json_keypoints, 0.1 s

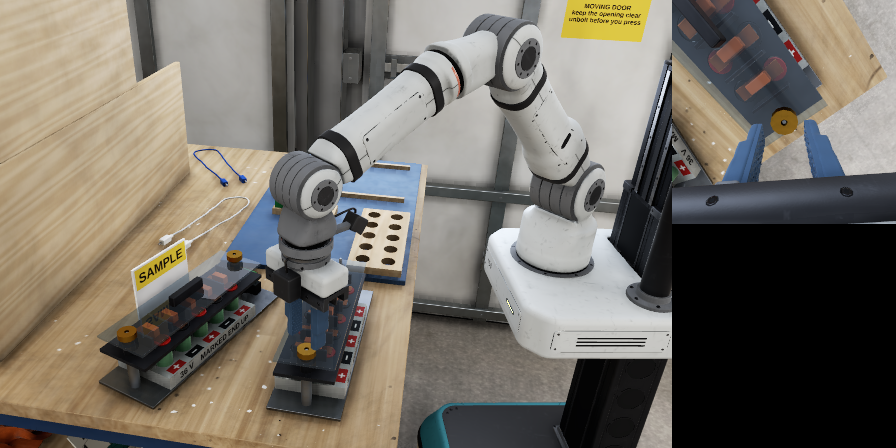R 559 389 139, 0 -1 -100, -71 71 0, 36. Camera 550 1066 667, -4 -88 -47, -100 3 2
{"arm": {"points": [559.5, 390.0, 258.5, 578.8, 369.6, 138.6, 539.5, 409.0, 138.5]}}

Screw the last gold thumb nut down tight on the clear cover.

{"arm": {"points": [560.7, 380.1, 307.1, 582.6, 358.1, 187.2, 538.3, 401.0, 187.1]}}
